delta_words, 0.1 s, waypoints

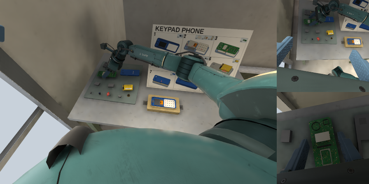R -189 457 503, -62 78 5, 9 0 100, 56. L -240 66 167, 27 68 68, 94 -3 -35, 110. Base. Head -25 52. Camera 485, 0 79 62, 100 0 0

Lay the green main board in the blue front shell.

R up 1 close 13 L up 1 B500500500 E501500
